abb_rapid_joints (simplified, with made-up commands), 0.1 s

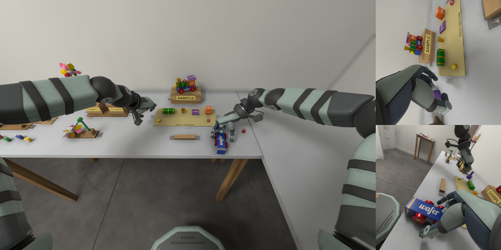R joints 127 31 30 86 0 -61 -64, 482 -137 26, -43 12 -89, 27 96 0, 47, tips 13 -4 104, 13 75 105, 6 36 62, -8 34 57. L joints 132 33 46 97 38 -2 -71, 600 187 48, 21 26 -94, -76 65 1, 23, tips 14 -15 91, 13 -64 91, 6 -37 62, -8 -34 56. Torso joints 540. Base. Head 0 47. Camera 134 0 473, 68 0 -73, 0 -100 0
T_ROB_R: MoveAbsJ [126.9,31.4,30.5,85.9,-0.4,-61.5,-64.1], v10, fine, tool0;
T_ROB_R: g_MoveTo 46.8;
T_ROB_R: Set_thumb [12.6,-4.1,104.5];
T_ROB_R: Set_index [12.9,74.6,105.5];
T_ROB_R: Set_middle [5.6,36.1,61.9];
T_ROB_R: Set_ring [-8.4,33.6,57.4];
T_ROB_L: MoveAbsJ [132.2,33.2,45.5,97.3,37.7,-1.7,-71.4], v10, fine, tool0;
T_ROB_L: g_MoveTo 22.8;
T_ROB_L: Set_thumb [13.7,-14.9,90.8];
T_ROB_L: Set_index [13.3,-64.2,91.4];
T_ROB_L: Set_middle [5.6,-36.5,62.2];
T_ROB_L: Set_ring [-8.3,-33.8,55.7];
Set_torso [540.3];
Set_base [0.0,0.0,0.0];
Set_head [-0.2,46.8];

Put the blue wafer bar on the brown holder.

T_ROB_R: MoveAbsJ [126.4,31.2,30.2,83.2,-0.9,-63.3,-64.9], v150, fine, tool0;
T_ROB_R: g_MoveTo 45.1;
T_ROB_R: Set_thumb [12.6,-1.7,104.5];
T_ROB_R: Set_index [13.0,74.5,105.4];
T_ROB_R: Set_middle [5.6,36.4,61.7];
T_ROB_R: Set_ring [-8.4,33.5,55.8];
T_ROB_L: MoveAbsJ [132.2,33.2,45.5,97.4,37.7,-1.7,-71.4], v10, fine, tool0;
T_ROB_L: Set_thumb [13.7,-15.0,90.8];
T_ROB_L: Set_index [13.0,-64.5,91.8];
T_ROB_L: Set_middle [5.6,-36.7,61.7];
T_ROB_L: Set_ring [-8.3,-33.8,55.8];
